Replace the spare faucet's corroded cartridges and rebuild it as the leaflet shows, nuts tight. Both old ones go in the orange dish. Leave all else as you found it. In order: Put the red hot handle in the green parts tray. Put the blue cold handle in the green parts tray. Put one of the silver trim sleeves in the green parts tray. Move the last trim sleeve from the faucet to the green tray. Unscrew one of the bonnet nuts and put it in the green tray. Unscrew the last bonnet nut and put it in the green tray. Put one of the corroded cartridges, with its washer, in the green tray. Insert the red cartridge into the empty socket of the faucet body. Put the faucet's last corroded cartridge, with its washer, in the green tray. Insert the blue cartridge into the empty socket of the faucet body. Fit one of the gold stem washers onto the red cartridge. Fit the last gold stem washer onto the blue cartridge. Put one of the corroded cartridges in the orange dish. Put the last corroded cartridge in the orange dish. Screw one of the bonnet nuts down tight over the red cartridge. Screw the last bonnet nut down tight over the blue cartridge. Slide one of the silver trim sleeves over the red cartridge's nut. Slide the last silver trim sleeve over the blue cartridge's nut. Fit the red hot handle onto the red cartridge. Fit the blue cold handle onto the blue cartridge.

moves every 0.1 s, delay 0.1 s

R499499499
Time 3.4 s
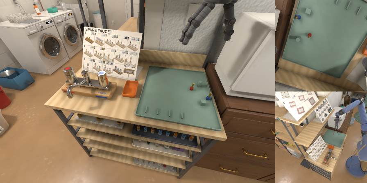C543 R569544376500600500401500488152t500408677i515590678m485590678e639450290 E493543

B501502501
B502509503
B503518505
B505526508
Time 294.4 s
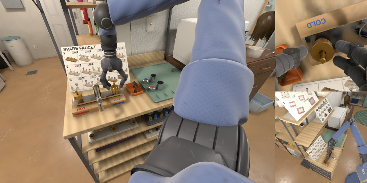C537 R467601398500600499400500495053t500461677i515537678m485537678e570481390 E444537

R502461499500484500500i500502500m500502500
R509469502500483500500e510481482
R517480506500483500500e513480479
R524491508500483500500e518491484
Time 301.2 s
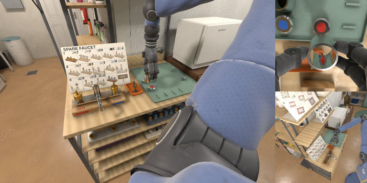C537 R516596418500600500537500407043t500467676i515533678m485533678e603471362 E444537

R451482479
R452483479
R452483479
R451484479
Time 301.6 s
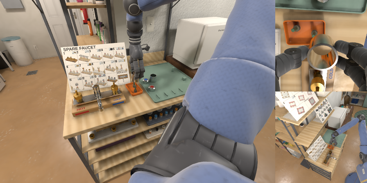C537 R495589410501600500538500407043t500467676i515533678m485533678e591467368 E444537

R451485480
R450486479
R450488479500499501500
R450490479e462496513
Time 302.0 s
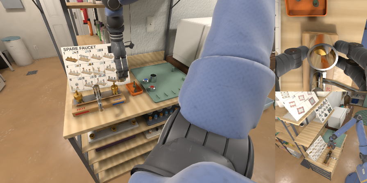C537 R474583401501600500538500407043t500467676i515533678m485533678e574460371 E444537

R450493479e464504518
R450495479e464510522
R450495479e462510520
R449495479e458505515
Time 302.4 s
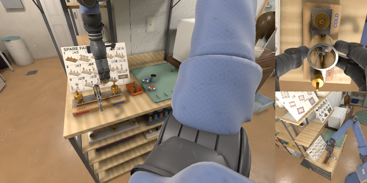C537 R452581392501600500539500408043t500467676i515533678m485533678e556459376 E444537

R449496478e457508515
R451498479e458511515
R453502481e459516517
R463507485e466515515
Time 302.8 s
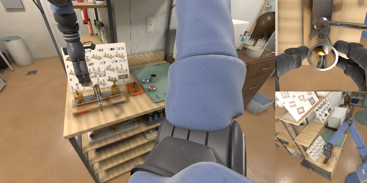C537 R431580384501600500538500408043t500467676i515533678m485533678e537460382 E444537

R478514490e479517515
R492513495e491517514
R499506498
R500499498
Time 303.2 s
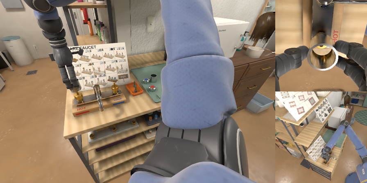C537 R420584379501600500539500408043t500467676i515533678m485533678e526466387 E444537

hold
hold
R500499499
R501501499
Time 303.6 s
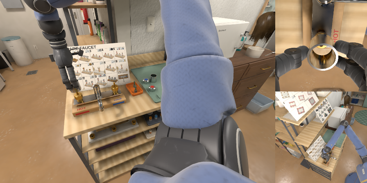C537 R420585379500600500539500408043t500467676i515533678m485533678e526467387 E444537

R501509500
R501518500
R500523500
R500525499
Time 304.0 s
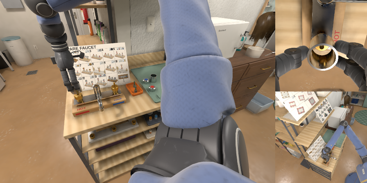C537 R420589380500600500539500408043t500467676i515533678m485533678e525468389 E444537

R500525499
R501523499e495517512
R500518499e497515510
R501512498e498510507
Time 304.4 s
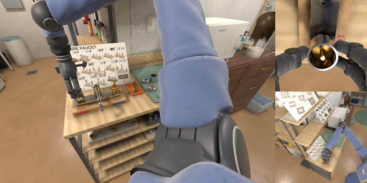C537 R420601380500600500539500408043t500467676i515533678m485533678e522473392 E444537

R501505498e499505504
Re500503502
hold
R500499499
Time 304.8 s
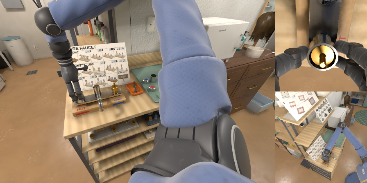C537 R420604380500600500539500408043t500467676i515532678m485533678e521475393 E444537

Rt500509498i500493499m500493499
Rt500503500i500498500m500498500
R500498499500500500500t500499500i500501500m500501500
Rt500498500i500502500m500502500
Rt500497500i500503500m500503500
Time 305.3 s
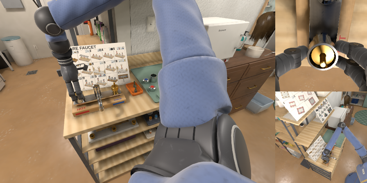C537 R420604380500600500539500408046t500466677i515534678m485534678e521475393 E444537

R500497498t500496500i500504500m500504500
R501494498t500493500i500507500m500507500
R501485498i500505500m500504500
R500475498
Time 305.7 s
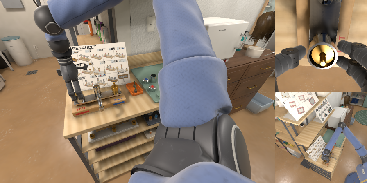C537 R420603380500600500539500408056t500460677i515539678m485540678e521475393 E444537

R500463499
R503458500
R514466507
R526479516e531502502
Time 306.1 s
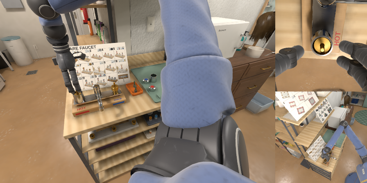C537 R421587380500600500539500408060t500458677i515541678m485540678e526469389 E444537

R538492524
R545498528
R548501529
R547501529e545521507
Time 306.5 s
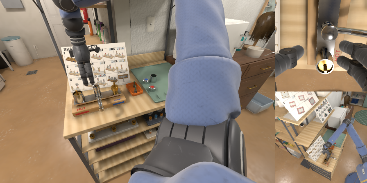C537 R438585391499600499539500408060t500458677i515541678m485540678e543471390 E444537

R547502529
R547504529
R548505529
R549506529
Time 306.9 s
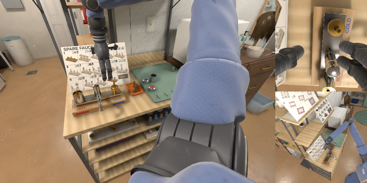C537 R458586405499600499539499408060t500458677i515541678m485540678e563480392 E444537

R548507529501501499500e540531503
R547508529
R546509529e534525498
R545509528e529513492
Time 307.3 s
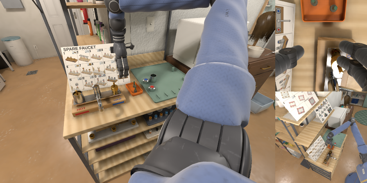C537 R478590418498600499538499408060t500458677i515541678m485540678e582494393 E444537

R544509527e526502487
R545509527e521486480
R546509528e514470474
R547509529e507461471
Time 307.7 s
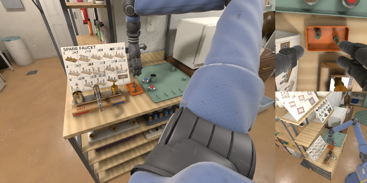C537 R497595430499600499538499408060t500458677i515541678m485540678e594495387 E444537

R547509529e504466475
R548509529e508484483
R547510529
R546513528
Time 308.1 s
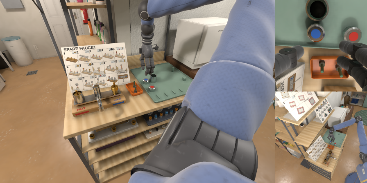C537 R514599442500600499538499407060t500458677i515541678m485540678e598482376 E444537

R535517521
R521520512
R509514505
R503504501501501499500
